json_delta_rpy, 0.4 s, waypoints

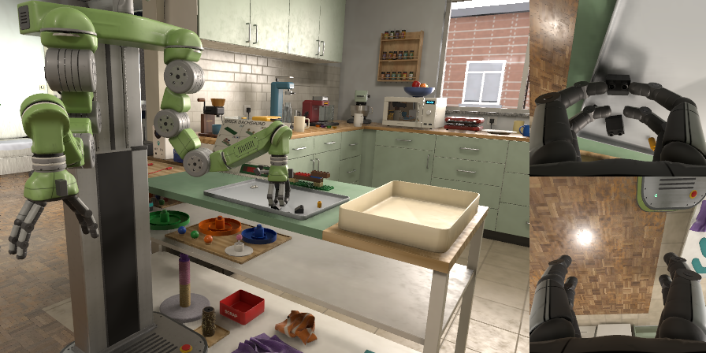R 353 -395 96, 0 0 -100, 0 100 0, 126, tips 18 -74 147, 18 74 147, -18 74 147, -18 -74 147. L 400 343 18, 5 1 -100, -38 93 -1, 26, tips 18 21 130, 18 -21 130, -18 -16 128, -18 16 128. Base. Camera 1162 -743 407, -59 78 -21, 79 61 3

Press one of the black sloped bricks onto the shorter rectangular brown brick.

{"right": {"position": {"x": 0.1, "y": 0.0, "z": -0.1}}, "left": {"position": {"x": -0.4, "y": -0.4, "z": 13.1}, "grip": 0.08, "thumb": {"thumb_x": 0.0, "thumb_y": -6.4, "thumb_z": -2.1}, "index": {"index_x": 0.0, "index_y": 8.3, "index_z": -2.4}, "middle": {"middle_x": 0.0, "middle_y": 4.2, "middle_z": -0.6}, "ring": {"ring_x": 0.0, "ring_y": -4.2, "ring_z": -0.6}}, "base": {"forward": 0.0, "left": 0.1, "turn_left": 0.0}}
